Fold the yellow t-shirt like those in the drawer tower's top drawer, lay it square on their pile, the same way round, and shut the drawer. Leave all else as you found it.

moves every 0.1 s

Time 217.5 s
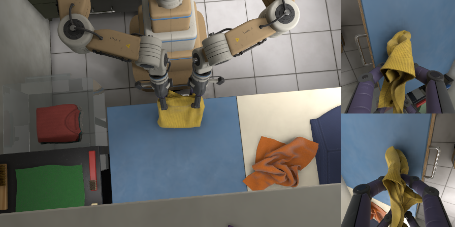C583 R493756294512589456500544590004t500488645i500509644e434683333 L519756295489589455511456411002t500512644i500493644e575687346

R499475495513496500500e504471500 L499475497513499502500i500524487e486469496
R499474497512495500500e507471501 L499474499513499502500e484468497
R498473498510493500500e506473502 L498473501512497502500e482470500
R498473499507492500500e505475503 L497473504510494502500e480473501
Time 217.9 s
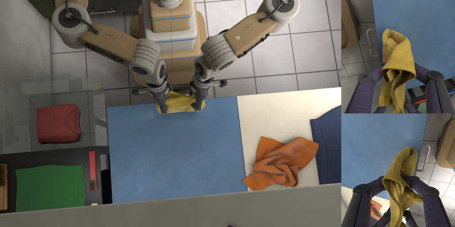C583 R493744292515596475491527596004t500489645i500509645e435670333 L518744295488596473516476404002t500512644i500493644e569674345

R497476500505492501500t500519491e505477504 L497475506508494501500e481476502
R497478501504493501500e506480504 L496478507507495501500e482481503
R498482500503495501500e506484504 L497483507506496501500e484485503
R498488501502497500500e506489503 L498488505504497501500e489490502
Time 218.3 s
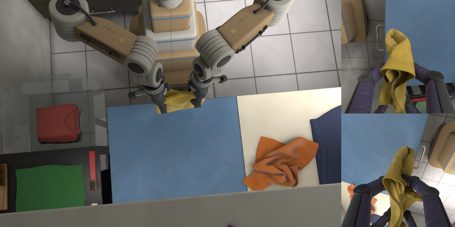C583 R492736292516597481482522596004t500489645i500509645e436661335 L516736297488598482523485404002t500512644i500493644e563665346

R499493501502498500500i500474485 L500493503502498500500e493494502
hold
hold
hold
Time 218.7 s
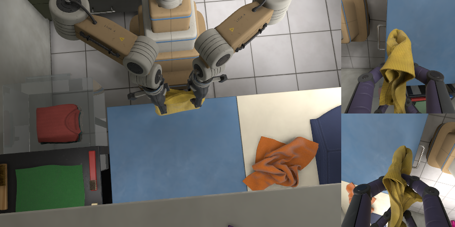C583 R491735292517597483480521596004t500489645i500509645e437660335 L516735297488598483525486404002t500512644i500493644e562663346

hold
hold
R499499503 L501499503
hold
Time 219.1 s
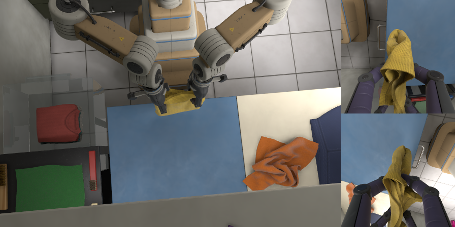C583 R491735292517597483480521596004t500489645i500509645e437660335 L516735297488598483525486404002t500512644i500493644e562663346

hold
R500499502
hold
hold
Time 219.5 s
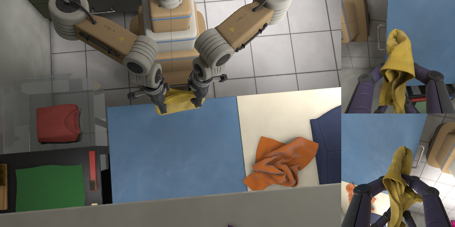C583 R491735292517597483480521596004t500489645i500509645e437660335 L516735297488598483525486404002t500512644i500493644e562663346

hold
hold
hold
hold
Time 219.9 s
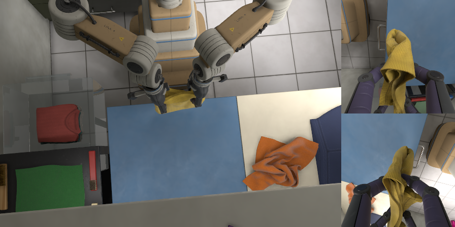C583 R491735292517597483480521596004t500489645i500509645e437660335 L516735297488598483525486404002t500512644i500493644e562663346

hold
hold
hold
hold
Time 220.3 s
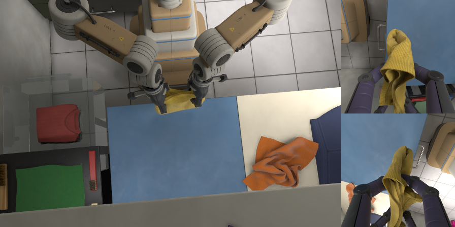C583 R491735292517597483480521596004t500489645i500509645e437660335 L516735297488598483525486404002t500512644i500493644e562663346

hold
hold
hold
hold
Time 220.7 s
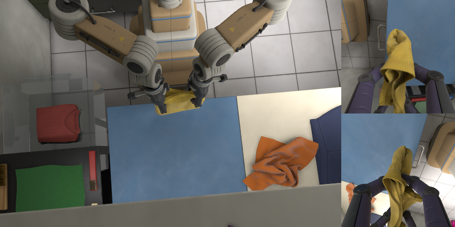C583 R491735292517597483480521596004t500489645i500509645e437660335 L516735297488598483525486404002t500512644i500493644e562663346

hold
hold
hold
hold
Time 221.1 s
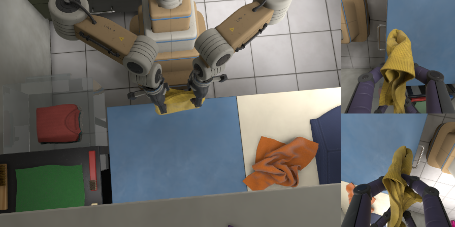C583 R491735292517597483480521596004t500489645i500509645e437660335 L516735297488598483525486404002t500512644i500493644e562663346

hold
hold
hold
hold
